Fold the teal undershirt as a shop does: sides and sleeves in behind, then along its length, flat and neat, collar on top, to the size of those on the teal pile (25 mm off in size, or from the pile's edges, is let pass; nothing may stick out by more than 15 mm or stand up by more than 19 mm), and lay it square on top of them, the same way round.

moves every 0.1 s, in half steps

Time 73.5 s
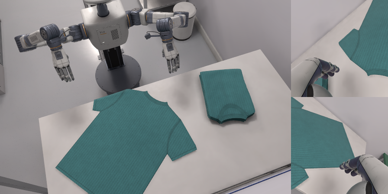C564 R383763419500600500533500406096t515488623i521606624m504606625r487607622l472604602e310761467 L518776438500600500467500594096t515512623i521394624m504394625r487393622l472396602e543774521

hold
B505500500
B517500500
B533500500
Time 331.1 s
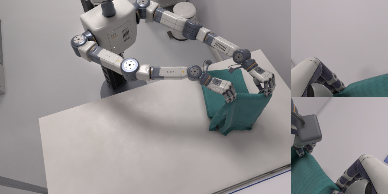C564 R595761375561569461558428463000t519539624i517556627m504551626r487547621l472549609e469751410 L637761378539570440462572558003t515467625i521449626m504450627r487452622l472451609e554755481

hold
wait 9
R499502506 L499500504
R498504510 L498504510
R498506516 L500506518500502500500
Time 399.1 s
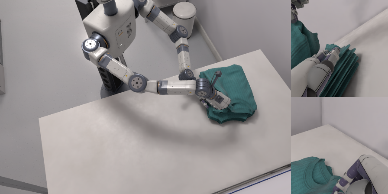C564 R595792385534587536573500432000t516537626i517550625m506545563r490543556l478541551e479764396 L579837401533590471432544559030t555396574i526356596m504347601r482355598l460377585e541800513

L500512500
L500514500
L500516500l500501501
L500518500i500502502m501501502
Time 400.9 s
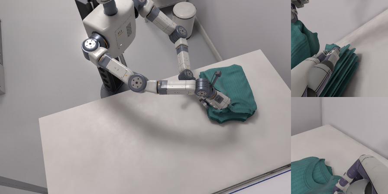C564 R595791385534587536573500432000t516537626i517550625m506545563r490543556l478541551e479764396 L579837401534589470432545559029t555396574i527357598m504348603r483356599l460379587e540801513

L497486497510500511500l500501500
L496484491508500508500r500501501l500500499
L494482480i500503503m501501502r500499499l500498498
L495484470i500501500r500497497
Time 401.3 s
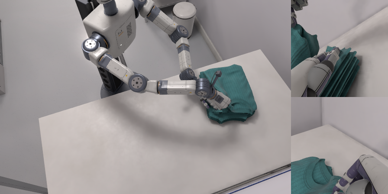C564 R595791385534587536573500432000t516537626i517550625m506545563r490543556l478541551e479764396 L578834399529592475430539560025t555396574i527362603m504351607r483358601l460379587e541798510

L500490467501500502500i500499498m500497498r500497497e494480466
L503498470i500495495m500496496l500499499
L504504476500500500500i500495495r500499499
L503508480499500498500m500499498r500499498
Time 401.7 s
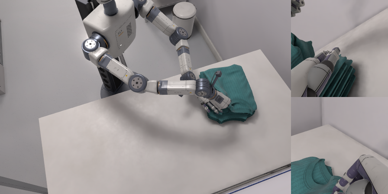C564 R595791385534587536573500432000t516537626i517550625m506545563r490543556l478541551e479763396 L578833393528593475430538561028t555396574i527358598m505348604r482355598l460377585e539795503

L503508486m500500499
L502506490i500499499m499500500r500499498
Lm500501500r500499498
Lm500497496
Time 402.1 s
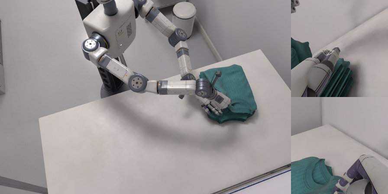C564 R595791385534587536573500432000t516537626i517550625m506545563r490543556l478541551e479763396 L579834391529592475430539560028t555396574i527357597m504350606r483356600l460377585e538795501

Lm500496495
Lm500495493
hold
Lm500501500
hold
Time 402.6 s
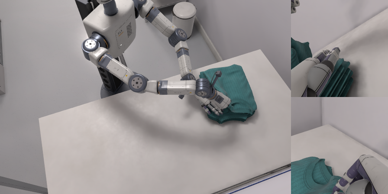C564 R595792385534587537573500432000t516537626i517550625m506545563r490543556l478541551e479763396 L579834391529592475430539560028t555396574i527356597m504350606r483358601l460377585e538795501

Lm500501500
Lm500495493
Lm500494492
Lm500493491
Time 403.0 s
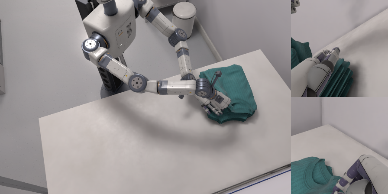C564 R595792385534587536573500432000t516537626i517550625m506545563r490543556l478541551e479763396 L579834391529592475430539560028t555396574i527356597m504350606r483358601l460377585e538795501

Lm500500499
hold
hold
L500502500m500495494
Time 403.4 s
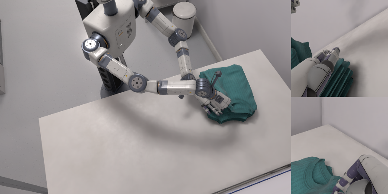C564 R595791385534587536573500432000t516537626i517550625m506545563r490543556l478541551e479763396 L579834391529592475430539560027t555396574i527356597m504352608r483358601l460377585e538795501

L500508500m500494492
L500512500m500494492
L500514500m500495493
L500514500m500498496
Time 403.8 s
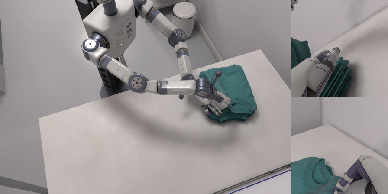C564 R595791385534587536573500432000t516537626i517550625m506545563r490543556l478541551e479763396 L579836391530592474430539560030t555396574i527356597m504347603r483357600l460377585e537796501

L500514500m501498495r500497496
L500516500m501498495r500497496
L500518500m501498494
L502520500r500498496
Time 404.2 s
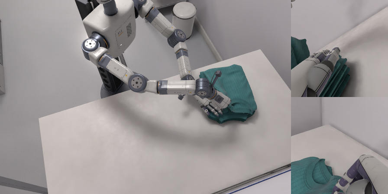C564 R595791385534587536573500432000t516537626i517550625m506545563r490543556l478541551e479763396 L579837391530592474431540560031t555396574i527356596m505345598r482354597l460377585e537797501

L502522500m500498497r500498496l500500501
L502524500i500502502m500499499r500499497
L502526500i499503504m499501503r500500497
L502528500r500500497l500501501
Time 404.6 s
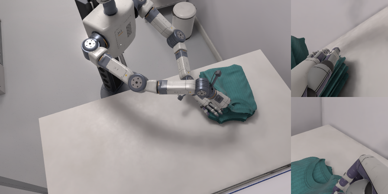C564 R595791385534587536573500432000t516537626i517550625m506545563r490543556l478541551e479763396 L579839391532591473431542559034t555396574i527354593m505342594r482351592l460375583e536798501

L502530500i500505506m500502504
L502502499500500500500i500506507m500504507
L502500499501500502500i500507508m500506509r500502502l500503503
Li499506506m500507509r500503505
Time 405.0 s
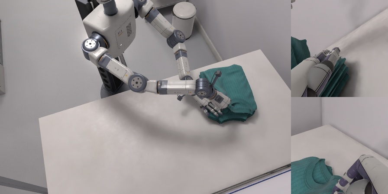C564 R595792385534587536573500432000t516537626i517550625m506545563r490543556l478541551e479764396 L579838390534590472432544559031t555396574i527356597m504344599r482352591l460377585e536798501

Li499504505r500502505l500501500
Lm501506507r500502505l501501500
Lr500502504l501500499
Lm501506506l501499498
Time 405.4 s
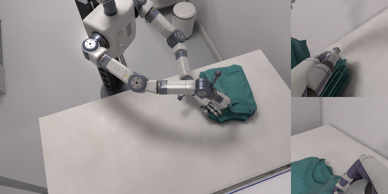C564 R595791385534587536573500432000t516537626i517550625m506545563r490543556l478541551e479763396 L579838390533590472432543559029t555396574i527358599m504346602r482354596l460378587e536798501

Li499502502l501498496
L501508502i499501501l501497495
L501500502i499502502r501501501l500496493
L501488502504500507500i499501500l500496492
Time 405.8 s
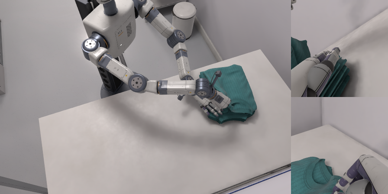C564 R595791385534587536573500432000t516537626i517550625m506545563r490543556l478541551e479764396 L579837390533590472432543559029t555396574i527358599m504347602r482355597l461377586e536798501

L499476504504500507500l499497494
L492470508503500507500i500499498l499500500
L479474509503500505500i501497497m500500501l500502503
L466482513m500496496l500503504
